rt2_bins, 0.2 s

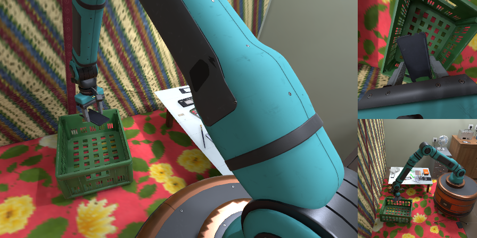R 851 155 294, -1 -1 -100, -49 87 -1, 62. Camera 40 235 903, 66 -43 -62, -48 -87 10

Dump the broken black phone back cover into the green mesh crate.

0 128 137 91 128 128 128 133
